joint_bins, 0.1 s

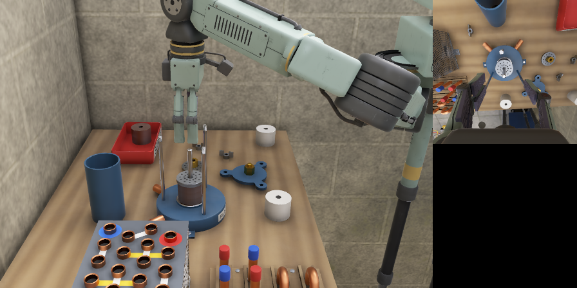R joints -70 110 72 99 -113 -104 -34, 674 132 200, 0 0 -100, -1 -100 0, 76. Torso joints 618. Base. Camera 563 933 568, 6 -89 -45, -100 -7 0

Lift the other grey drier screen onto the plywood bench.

128 128 128 128 128 128 128 161 128 128 128 128
